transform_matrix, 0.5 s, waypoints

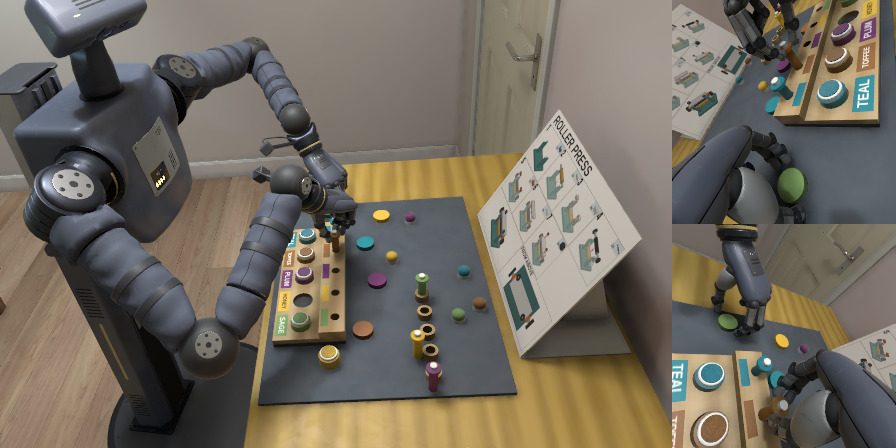R 446 27 94, 1 3 -100, 49 87 3, 17, tips 15 32 124, 24 63 125, 6 64 125, -10 43 56, -22 41 51. L 393 205 27, 0 0 -100, -78 63 0, 47, tips 15 -15 125, 24 -77 125, 6 -78 126, -10 -40 66, -21 -39 59. Base. Camera 679 -893 848, -19 77 -61, 98 17 -9
right matrix: -0.873 0.488 0.014 0.446 0.488 0.872 0.026 0.027 0.000 0.030 -1.000 0.094; gripper: 0.017; thumb: 0.015 0.032 0.124; index: 0.024 0.063 0.125; middle: 0.006 0.064 0.125; ring: -0.010 0.043 0.056; little: -0.022 0.041 0.051
left matrix: -0.629 -0.778 0.003 0.393 -0.778 0.629 0.001 0.205 -0.003 -0.001 -1.000 0.027; gripper: 0.047; thumb: 0.015 -0.015 0.125; index: 0.024 -0.077 0.125; middle: 0.006 -0.078 0.126; ring: -0.010 -0.040 0.066; little: -0.021 -0.039 0.059
base: 0.000 0.000 0.000

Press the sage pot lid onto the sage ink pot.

right matrix: -0.872 0.489 0.014 0.446 0.489 0.872 0.026 0.027 0.000 0.030 -1.000 0.081; gripper: 0.002; thumb: 0.016 0.050 0.118; index: 0.022 0.052 0.122; middle: 0.006 0.054 0.121; ring: -0.010 0.044 0.055; little: -0.021 0.041 0.052
left matrix: -0.629 -0.778 0.004 0.393 -0.778 0.629 0.002 0.205 -0.003 -0.002 -1.000 0.021; thumb: 0.015 -0.016 0.125; middle: 0.006 -0.078 0.125; little: -0.021 -0.039 0.060
